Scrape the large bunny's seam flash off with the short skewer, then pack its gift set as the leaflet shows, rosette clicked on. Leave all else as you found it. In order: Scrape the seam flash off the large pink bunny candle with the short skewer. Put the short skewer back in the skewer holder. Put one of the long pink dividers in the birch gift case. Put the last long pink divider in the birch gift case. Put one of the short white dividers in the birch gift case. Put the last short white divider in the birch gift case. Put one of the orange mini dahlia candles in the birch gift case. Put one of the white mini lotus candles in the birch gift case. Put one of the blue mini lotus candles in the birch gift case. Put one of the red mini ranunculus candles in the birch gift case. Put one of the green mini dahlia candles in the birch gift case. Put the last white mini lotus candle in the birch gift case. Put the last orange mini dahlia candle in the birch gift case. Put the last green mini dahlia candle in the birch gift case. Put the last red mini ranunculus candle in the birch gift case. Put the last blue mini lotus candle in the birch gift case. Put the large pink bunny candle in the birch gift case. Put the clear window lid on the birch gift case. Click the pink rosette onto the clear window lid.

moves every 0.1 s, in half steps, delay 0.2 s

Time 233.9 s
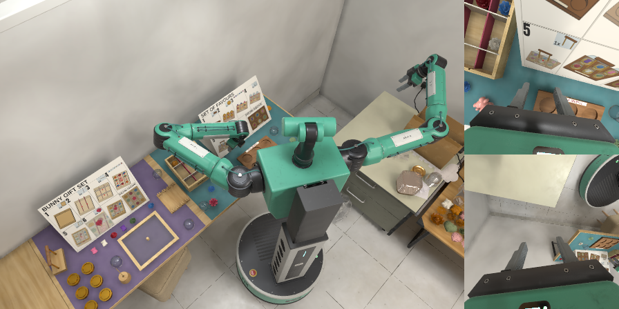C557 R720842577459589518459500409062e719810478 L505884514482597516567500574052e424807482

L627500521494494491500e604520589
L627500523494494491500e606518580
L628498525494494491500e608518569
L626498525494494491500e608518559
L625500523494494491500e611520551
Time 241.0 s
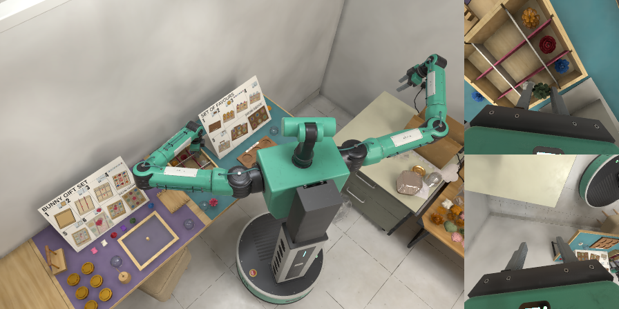C557 R720842577459589518459500409062e719810479 L446892509500600501512499599037e402814430

hold
hold
hold
L502500498
hold
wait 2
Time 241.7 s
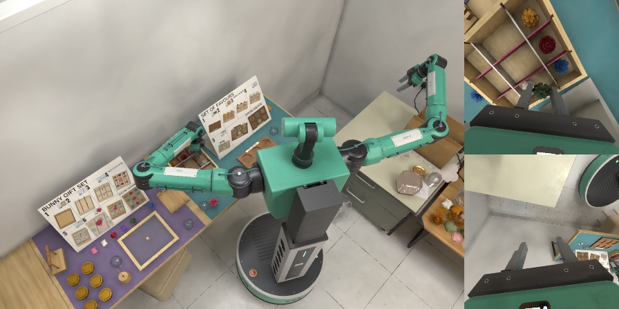C557 R720842577459589518459500409062e719810479 L447892509500600501511499599037e402814430

L499512496
L497524496
L497534496
L500536498
L500534500
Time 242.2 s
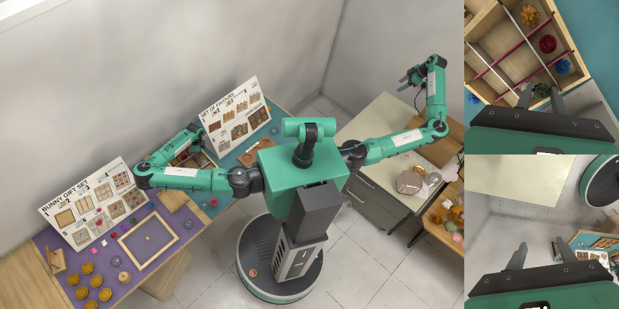C557 R720842577459589518459500409062e719810479 L447898509500600501511499599037e403815431

L500528498
L500516498
hold
hold
hold
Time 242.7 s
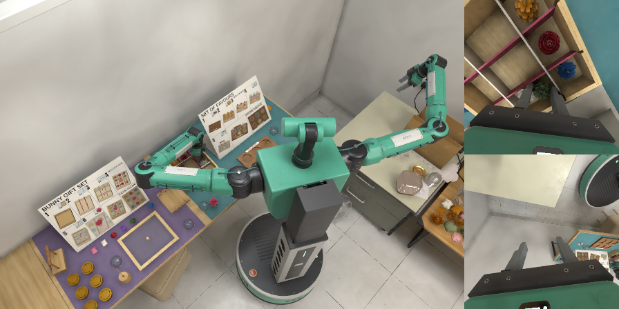C557 R720842577459589518459500409062e719810479 L447903509500600501511499599037e403817432

L500498498500502500510
L500498498500502500503
L500500498500500500500
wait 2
L498498498
hold
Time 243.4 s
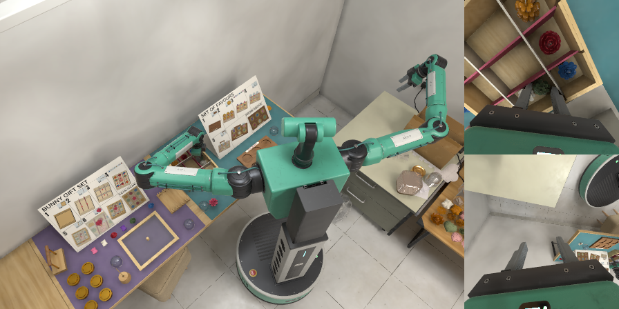C557 R720842577459589518459500409062e719810479 L447903510500600501512499599040e403817433

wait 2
L500490498500500500496
L500478498
L500462498
L501452496
L507440484
L521434471500500500516
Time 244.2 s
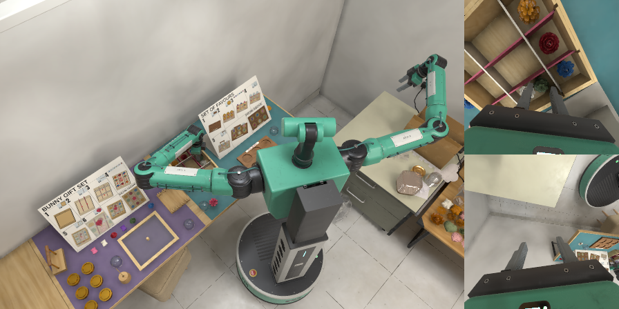C557 R720842577459589518459500409062e719810479 L447897509500600501512499599036e403816431

L549428471500502500500e497478496
L580430481
L604450507
L618478529
L625494541498502500500e535496640
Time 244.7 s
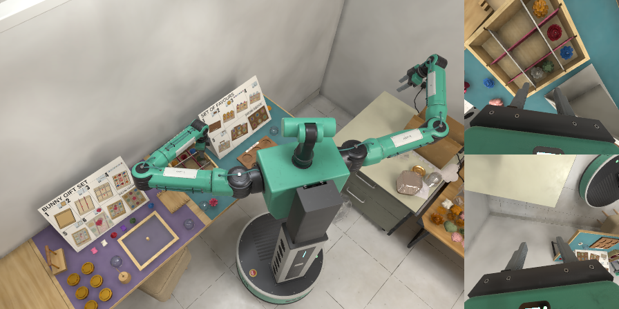C557 R720841577459589519459500409062e719810479 L460880505500600501513499599052e403811435

L625498543e550492641
L623498542500502498500
L623498542502502498500
L622498544
L622500546502502500500e590502618
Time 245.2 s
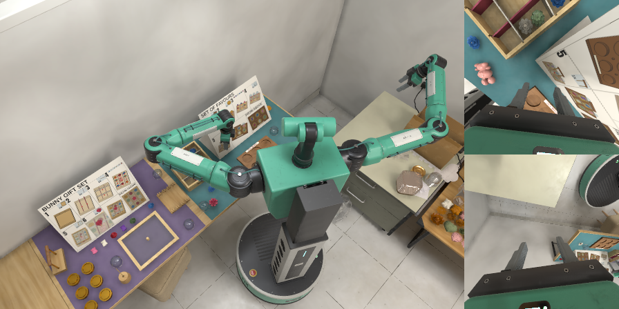C557 R720842577459589518459500409062e719810478 L496878517499600500514500599052e416811471

L622500548e598500610
L620498549500502500500e602502599
L620498549500502498500e608506588
L621498550
L619498551502502498500
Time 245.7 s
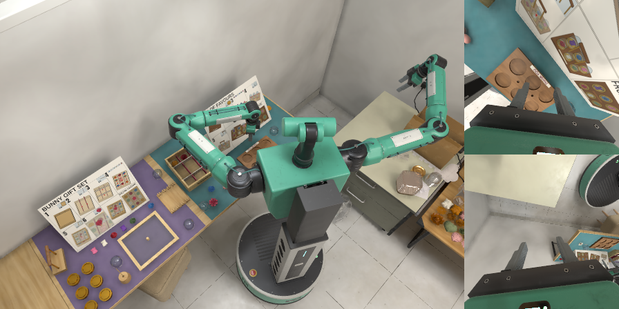C557 R720842577459589518459500409062e719811478 L526878530499600499516501599052e443812499

L617500551
L616502556502502500500e621508550
L614508558e623510542
L601528563502502500500e617518531
L581550567
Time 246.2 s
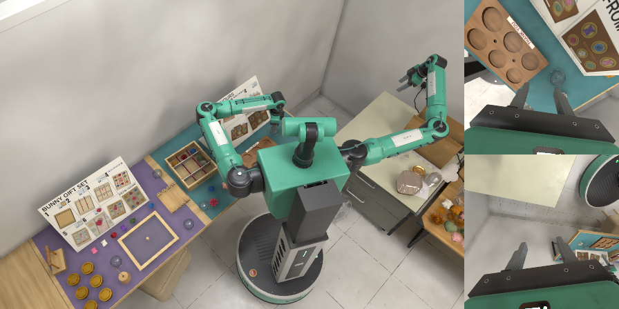C557 R720842577459589518459500409062e719810478 L558879544499600499517501599052e474814515

L552560563502502498500
L525562552
L508550537
L499534525
L496516511
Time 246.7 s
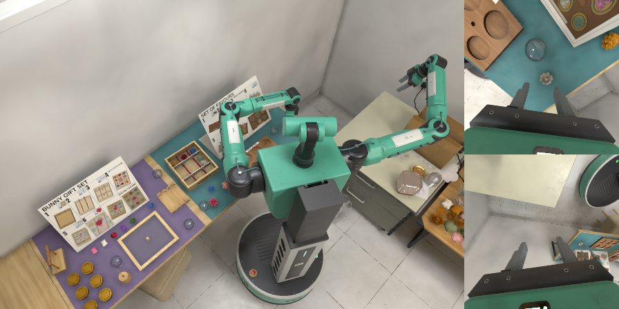C557 R720842578459589518459500409062e719810478 L575892560500600499518501598052e493824518

L495506503
hold
hold
L498498498
hold
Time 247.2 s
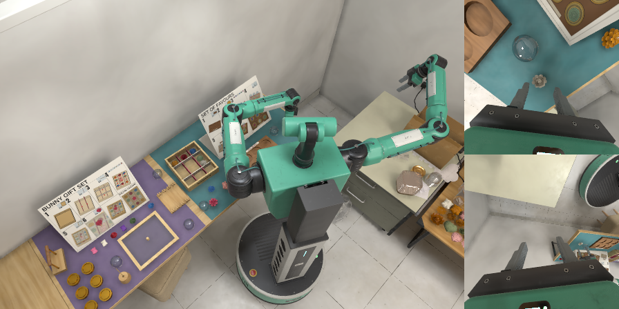C557 R720842577459589518459500409062e719810478 L575896563500600500518500598052e494825518

hold
L498510492
L498524488
L498538488e512518500
L498546492
L499540496500502500500
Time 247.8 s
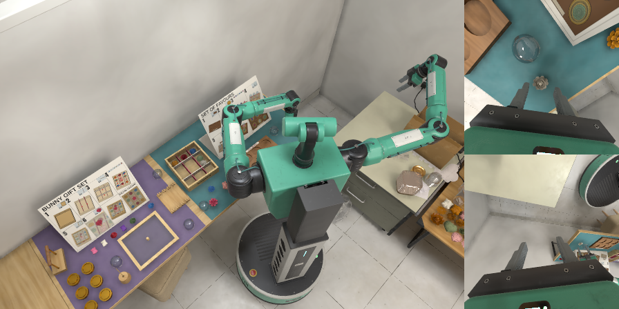C557 R720842577459589518459500409062e719810478 L575902561500600500518500598052e494827517

L497530496
L498514498
hold
L500498498
L500498498502500500460
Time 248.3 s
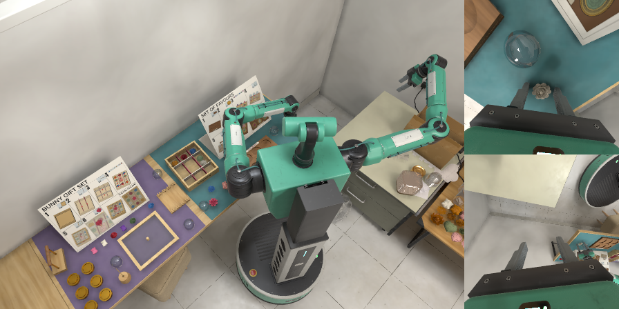C557 R720842577459589518459500409062e719810478 L575908561500600500519500598052e495831517

L500498498502500500460
L500498498500500500460
L497498496500500500490
L499498496500500500490
L498498498500500500490
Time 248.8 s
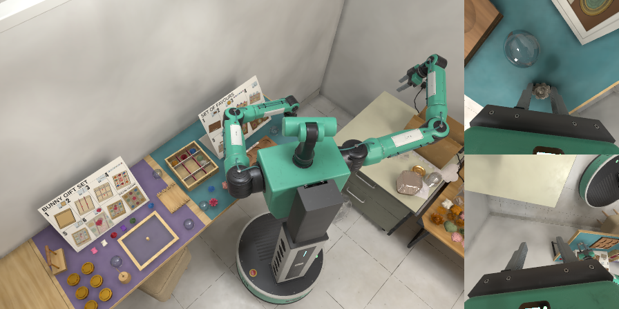C557 R720842577459589518459500409062e719810478 L575908561500600500519500598036e495831517

hold
hold
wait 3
L500478498
L497456496
L493430495500498500500e491462506
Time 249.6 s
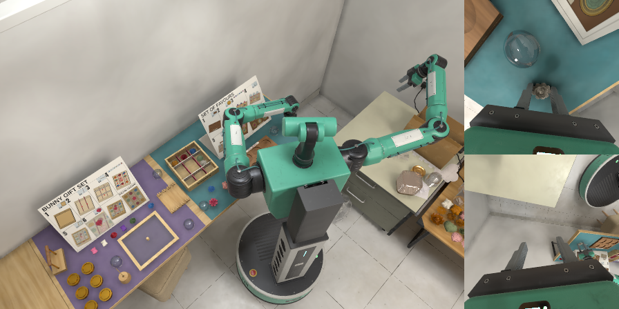C557 R720842577459589518459500409062e719810478 L575908561500600500519500598036e495830517

L483416489e477450505
L454412475
L422426457500498500500
L394454444
L381482437e381484468
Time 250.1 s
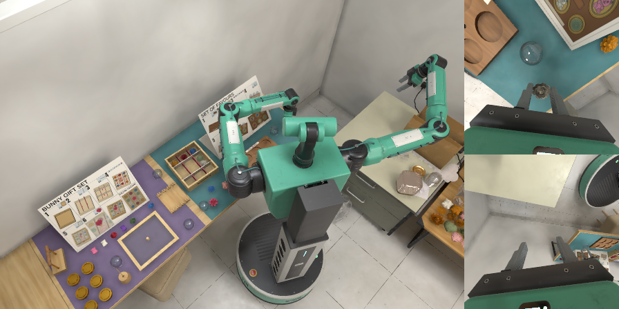C557 R721842577459589518459500409062e719810478 L568888558500600501518499598036e481819516

L378498433e383488459
L378500433498498500500e383492449
L378500433e385492440
L378502431498498500500
L378500431
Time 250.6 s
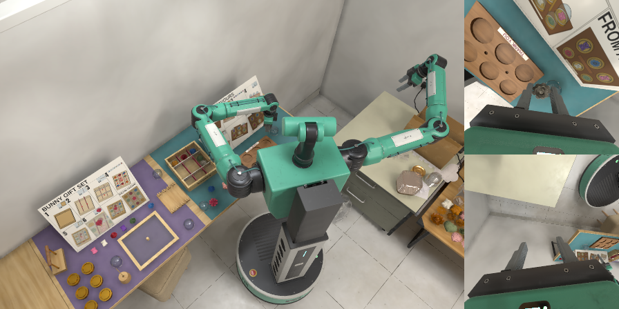C557 R720842577459589518459500409062e719810478 L538884541500600501517499599036e449815504

L376500432
L376500434498498502500e402494404
L378502433e409488396
L378502433e415488387
L378502433498498500500
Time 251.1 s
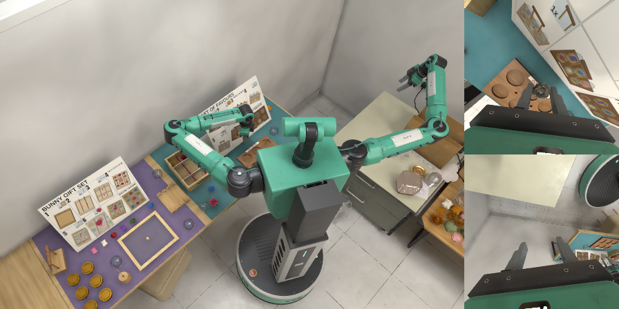C557 R720841577459589518459500409062e719810478 L506884524500600501515499599036e422813478

L378498433
L378500433500498500500
L378500433e453494354
L378500433e468492355
L380498435
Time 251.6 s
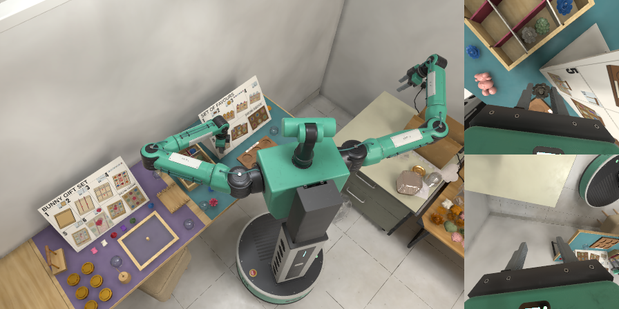C557 R720842577459589518459500409062e719811479 L470885505500600501514499599036e404813441

L380500435498498500500
L381500437
L385502438500498502500
L403514447500498502500
L426526458
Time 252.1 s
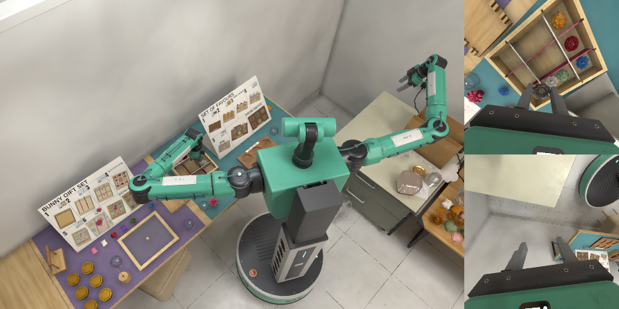C557 R720842577459589518459500409062e719810479 L442885490500600501513499599036e403812403

L454534475
L475532489
L491520494
hold
hold
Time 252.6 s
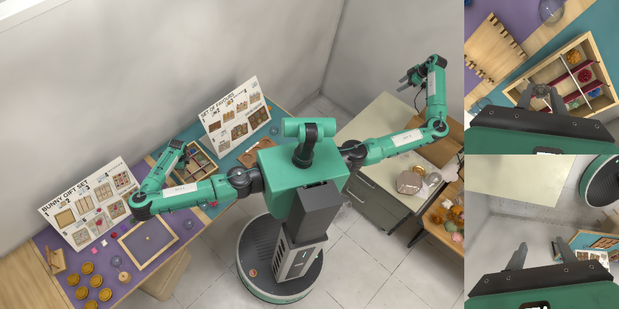C557 R720842577459589518459500409062e719810479 L428892482499600500512500599036e405812395

hold
hold
L498512502
L498524502
L498534500
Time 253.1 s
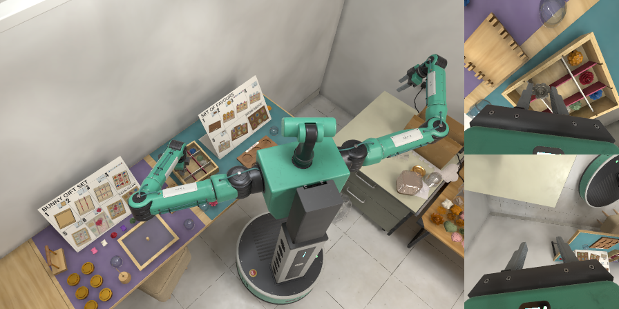C557 R720842577459589518459500409062e719810479 L428892482499600501512499599036e404812395

L499536496502500500500
L499534496
L499528496
L498516498
hold
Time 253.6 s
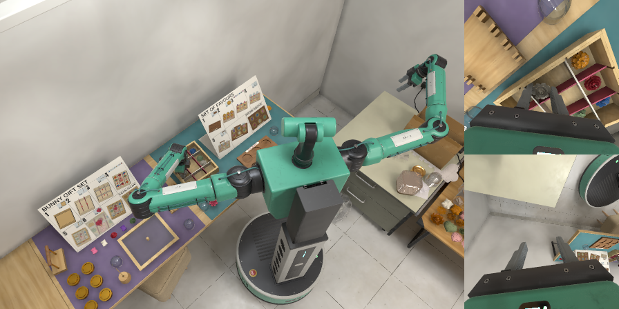C557 R720842577459589518459500409062e719810479 L428902482499600501512499599036e404813398

hold
hold
L500500498500500500510
L500500498500500500503
hold
hold
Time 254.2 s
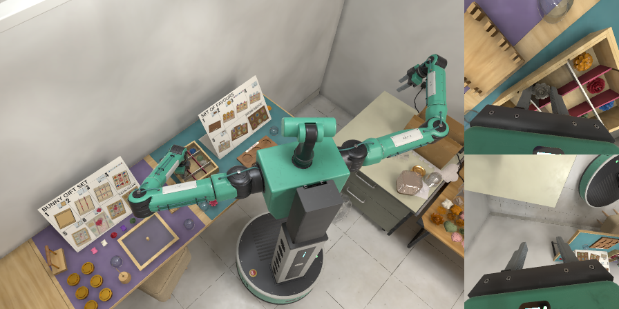C557 R720842577459589518459500409062e719810479 L427903482499600501512499599039e404813398

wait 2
L500488498500500500496
L500476498
L500462498
L500452498
L500440500500502500500
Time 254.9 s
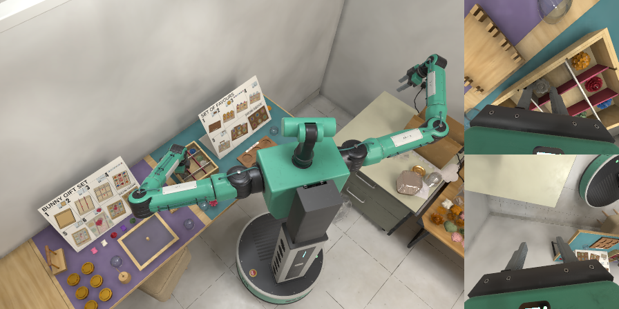C557 R720842577459589518459500409062e719810479 L427898482499600501512499599035e404813397

L500432500500504498500
L500418498500506498500
L500406498500506500500e503502485
L507402494498508500500e502504491
L518414490498508500500e501504496
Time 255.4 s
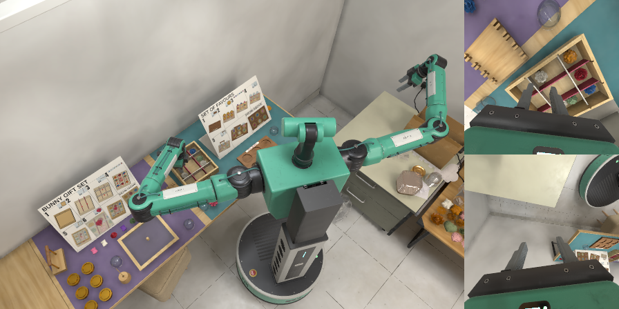C557 R720842577459589518459500409062e719810479 L428881482500600501515499599035e405812392

L538446484500506498500e502500498
L550480477500504498500e502500500
L545498478498504500500e502500502
L531502483e500500502
L517500492e500500502
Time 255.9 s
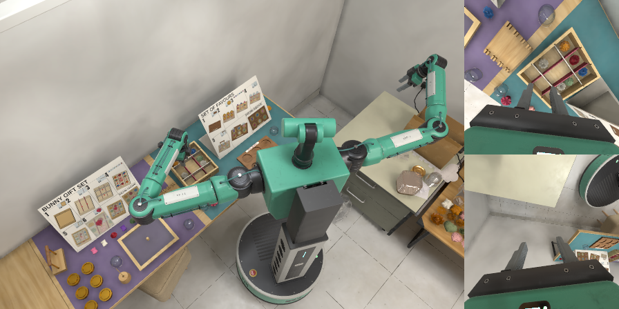C557 R720842577459589518459500409062e719811479 L436866479500600500521500598035e406812390

Le500500502
L500500498
hold
hold
B500499505
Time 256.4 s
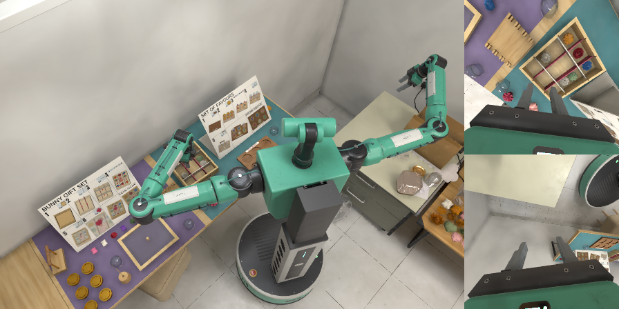C557 R720842577459589518459500409062e719810479 L439867478500600500521500598035e406812391

B500498515
B500498526
B500497536
B501495546
B501494556
B501494563
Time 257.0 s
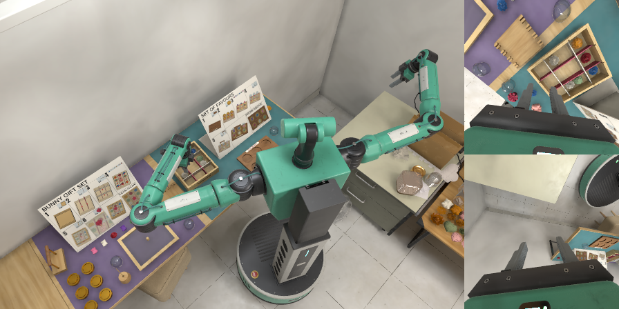C557 R707842590457589515467500406062e713810495 L435867467500600500513500599035e411812374

B501493569
B501492575
B501492579
B501492581
B501492582
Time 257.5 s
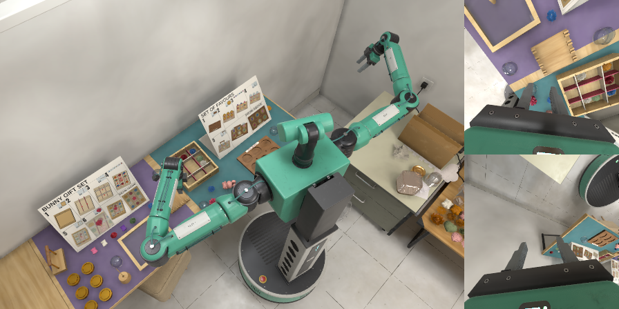C557 R662842622455589504492500400062e691810532 L430867434500600500488500599035e431812337

B501492580
B501492578
B501493574
B501493568
B501494562
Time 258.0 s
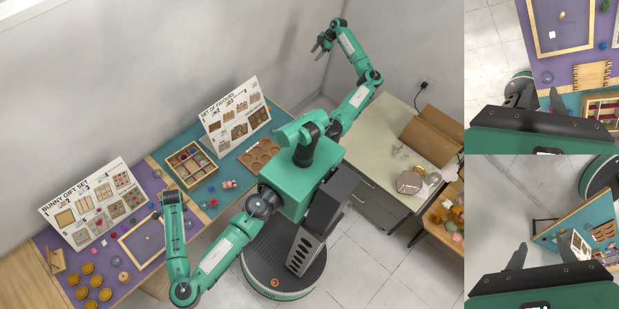C557 R602842642456589490521500402062e656810565 L435867395500600500459500591035e463812303

B501495554
B500496545
B500496534
B500497524
B500499513
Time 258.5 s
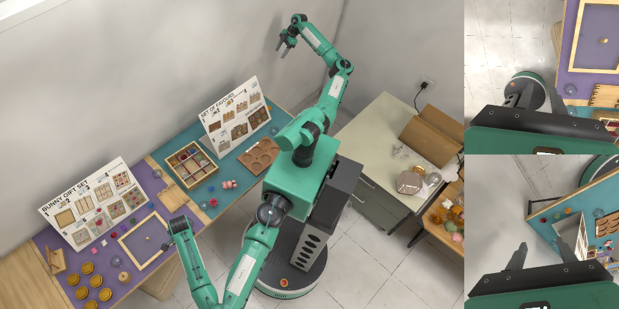C557 R559842646459589482540500408062e629810580 L445867370500600500442500581035e489812287

hold
hold
hold
hold
R500498482500496500488
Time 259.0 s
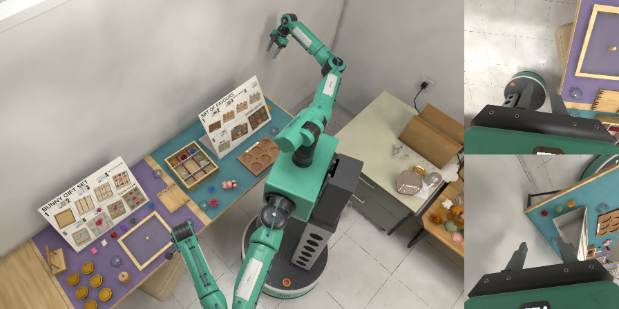C557 R552842646459589480543500410062e626810581 L447867366500600500439500579035e492812285

R501498463502492498500
R500498441503486495500
R498498423503480495500
R498498400505474493500
R497500386505470493500
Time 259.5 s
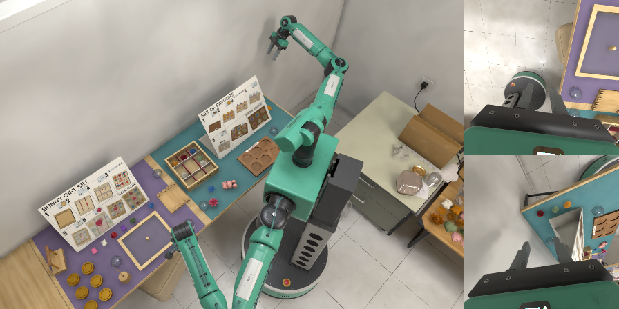C557 R551842637463590479550500413050e632810578 L447867366500600500439500579035e492812285

R498514382505466493500
R500536390507464492500
R500574422507464492500
R502606459507466494500e504502499
R502624479507466494500e495508505
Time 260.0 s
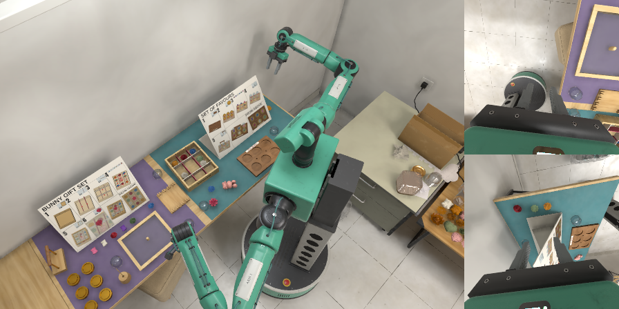C557 R551850608477594476575501434050e642808573 L447867366500600500439500579035e492812285

R503624483509468496500
R503618483509470496500
R505610483509470496500
R503594485507474496500
R502578489505480497500
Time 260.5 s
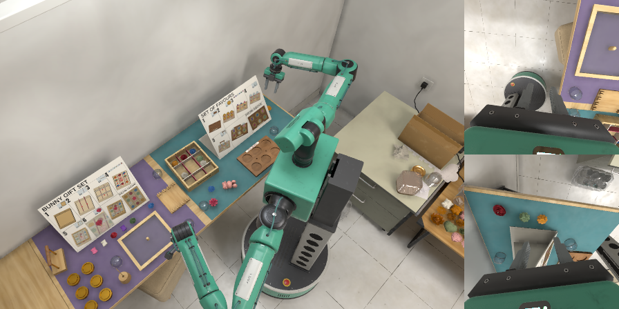C557 R551880604488597477590501456050e639809575 L447867366500600500439500579035e492812285

R503554493504486497500
R503534495504492499500
R501516496502496500500
hold
hold
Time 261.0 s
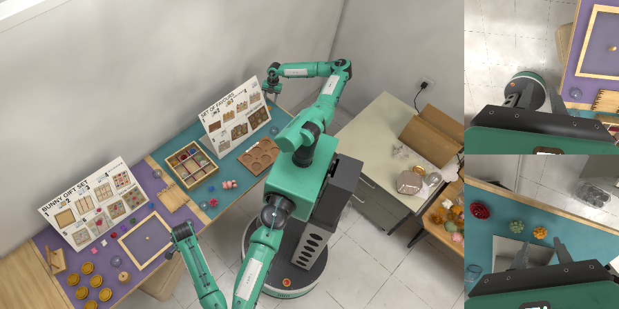C557 R552896602494598480595500470050e635810577 L447867366500600500439500579035e492812285

hold
hold
R500512500
R498526498
R495540495502500500500
R494544493
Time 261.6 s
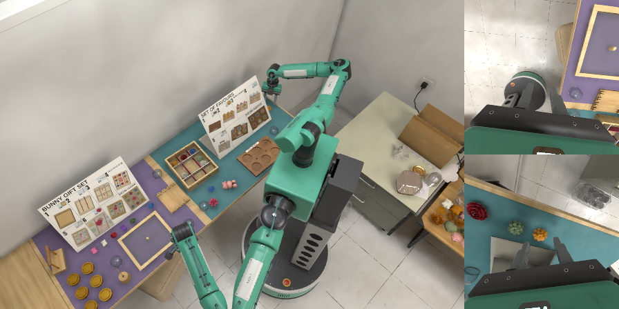C557 R551899602494598480595500470050e634811577 L447867366500600500439500579035e492812285

R496538493
R500528492
R501514494
hold
R502498500
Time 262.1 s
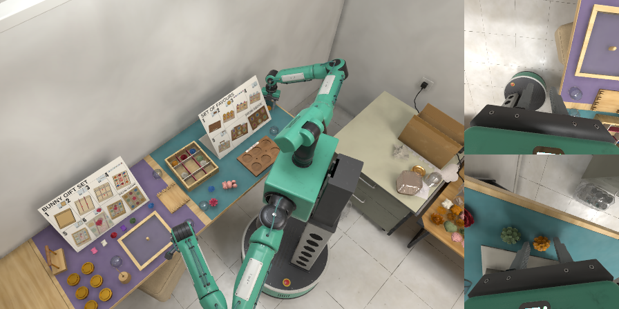C557 R550908600494598480595500470050e631813579 L447867366500600500439500579035e492812285

R502498500500500500460
R502498500500500500460
R502498498500500500462
hold
hold
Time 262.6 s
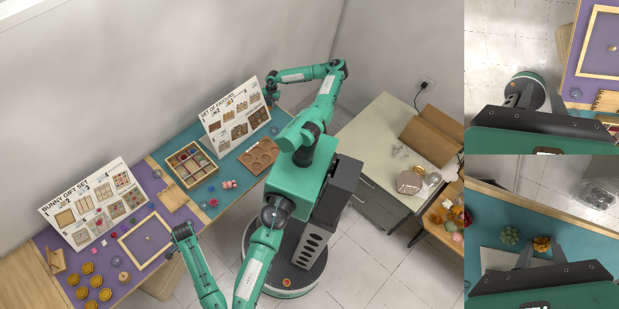C557 R550908600494598480595500470036e631813579 L447867366500600500439500579035e492812285

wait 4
R500498500
hold
R500498500
hold
hold
R500492500
R502484502
R503474504
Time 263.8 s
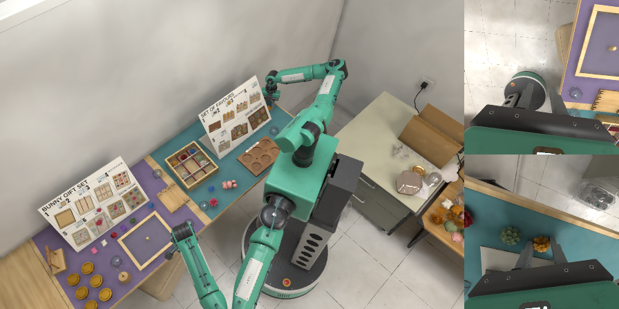C557 R550907600494598480595500470036e631813579 L447867366500600500439500579035e492812285

R505466503
R508454498
R511442492
R516424487
R519406482e539490480
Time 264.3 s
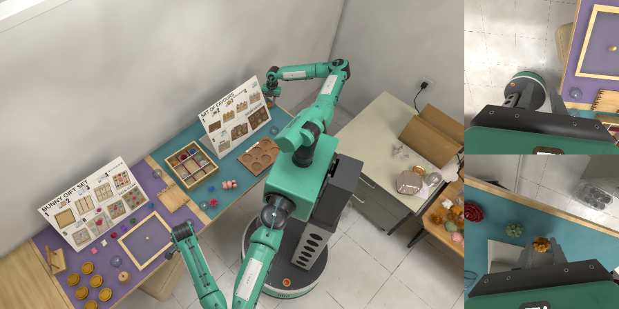C557 R552896600494598481595500470036e635810577 L447867366500600500439500579035e492812285

R514392469e540494475
R503386454
R487398435500498500500
R467418419502496498500
R448446407504494497500
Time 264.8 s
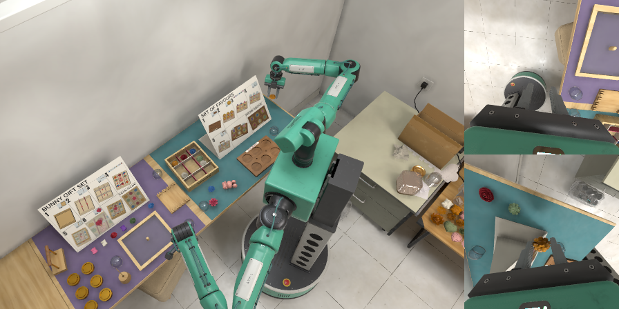C557 R553871591493598481595501470036e644808571 L447867366500600500439500579035e492812285

R435468401505494497500
R430486398506494499500
R428496399504494499500
R425500397504496499500
R424500399504496499500
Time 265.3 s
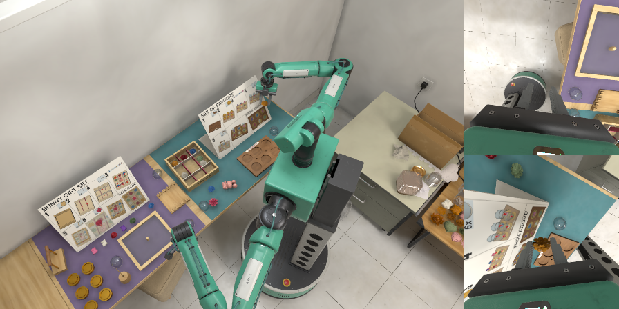C557 R534863562496599486597500475036e631811579 L447867366500600500439500579035e492812285

R424498399504494499500e378518540
R424498401504494499500e370512533
R423498404506496499500e356512524
R423500404506496499500e352514514
R421498404504494501500e347512499
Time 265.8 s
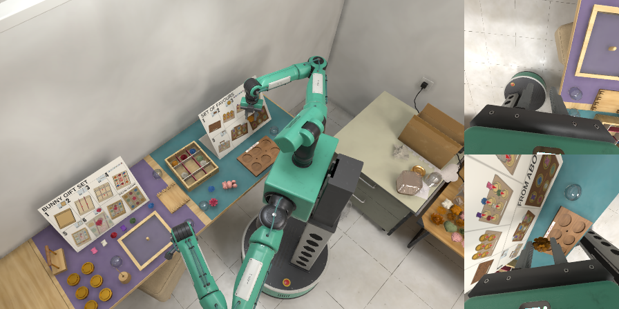C557 R513863536499600491598500479036e597815588 L447867366500600500439500579035e492812285

R421498404504494501500e344512485
R421500404506494499500e341508474
R419500406506496499500e347506462
R418506409506496501500e357502452
R417514413504494501500
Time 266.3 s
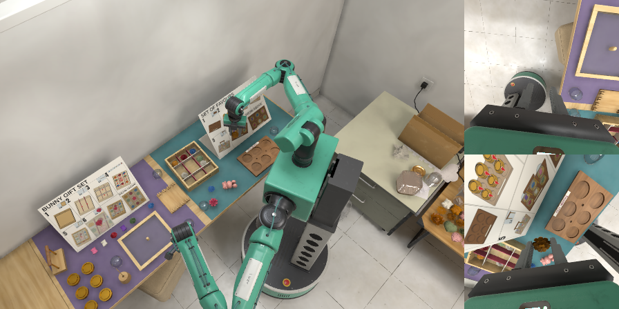C557 R493863512500600496599499484036e556818583 L447867366500600500439500579035e492812285

R416534421504494501500
R417554434504496501500
R425576452
R434588469500498502500
R452586485
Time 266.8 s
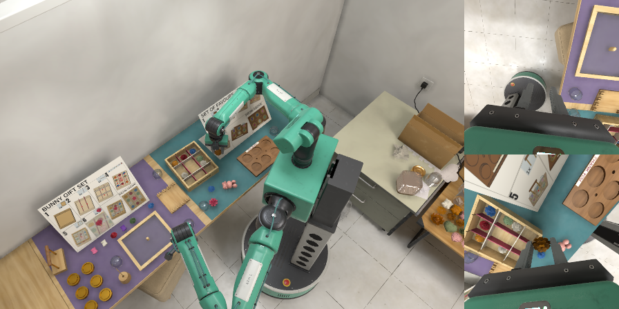C557 R470875493501600500599499488036e527823567 L447867366500600500439500579035e492813285

R467574497
R478554503
R487538505
R495518503
hold
